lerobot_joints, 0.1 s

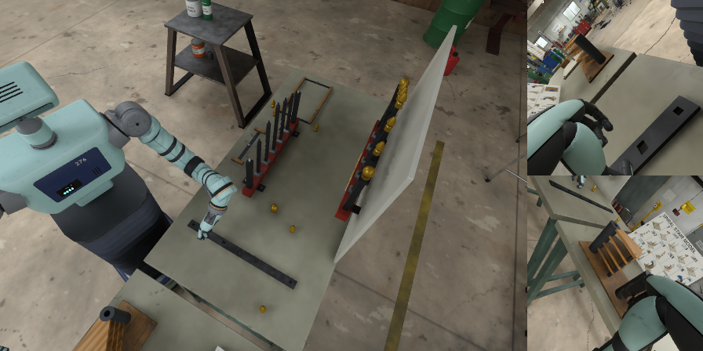R joints -5 45 46 128 129 -128 22, 299 -423 142, 0 1 -100, 82 57 0, 61, tips 13 -11 103, 13 89 104, 5 36 63. L joints 26 22 4 108 111 -136 3, 433 203 47, 0 0 -100, -23 97 0, 27, tips 13 -12 90, 13 -66 91, 5 -37 62. Torso joints 265. Base. Camera 814 38 1015, -35 42 -84, 73 68 4
{"right_j1.pos": -5.5, "right_j2.pos": 45.3, "right_j3.pos": 45.8, "right_j4.pos": 127.7, "right_j5.pos": 128.8, "right_j6.pos": -127.9, "right_j7.pos": 22.4, "right_grip.pos": 75, "right_thumb_x.pos": 12.7, "right_thumb_y.pos": -10.8, "right_thumb_z.pos": 103.1, "right_index_x.pos": 13.2, "right_index_y.pos": 88.8, "right_index_z.pos": 104.0, "right_middle_x.pos": 5.1, "right_middle_y.pos": 36.2, "right_middle_z.pos": 62.6, "left_j1.pos": 26.2, "left_j2.pos": 21.7, "left_j3.pos": 4.1, "left_j4.pos": 108.5, "left_j5.pos": 110.8, "left_j6.pos": -135.5, "left_j7.pos": 2.6, "left_grip.pos": 33, "left_thumb_x.pos": 12.9, "left_thumb_y.pos": -12.1, "left_thumb_z.pos": 90.2, "left_index_x.pos": 13.2, "left_index_y.pos": -66.5, "left_index_z.pos": 91.5, "left_middle_x.pos": 5.2, "left_middle_y.pos": -36.9, "left_middle_z.pos": 62.4, "t1.pos": 264.8, "forward.pos": 0.0, "left.pos": 0.0, "turn_left.pos": 0.0}

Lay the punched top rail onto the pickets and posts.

{"right_j1.pos": -5.5, "right_j2.pos": 45.3, "right_j3.pos": 45.8, "right_j4.pos": 127.7, "right_j5.pos": 128.8, "right_j6.pos": -127.9, "right_j7.pos": 22.4, "right_grip.pos": 75, "right_thumb_x.pos": 12.7, "right_thumb_y.pos": -10.8, "right_thumb_z.pos": 103.2, "right_index_x.pos": 13.2, "right_index_y.pos": 89.0, "right_index_z.pos": 104.2, "right_middle_x.pos": 5.2, "right_middle_y.pos": 36.2, "right_middle_z.pos": 62.5, "left_j1.pos": 25.4, "left_j2.pos": 20.7, "left_j3.pos": 4.4, "left_j4.pos": 108.2, "left_j5.pos": 109.4, "left_j6.pos": -135.3, "left_j7.pos": 1.2, "left_grip.pos": 34, "left_thumb_x.pos": 12.9, "left_thumb_y.pos": -12.1, "left_thumb_z.pos": 90.2, "left_index_x.pos": 13.1, "left_index_y.pos": -66.2, "left_index_z.pos": 90.7, "left_middle_x.pos": 5.3, "left_middle_y.pos": -36.8, "left_middle_z.pos": 62.9, "t1.pos": 264.8, "forward.pos": 0.0, "left.pos": 0.0, "turn_left.pos": 0.0}
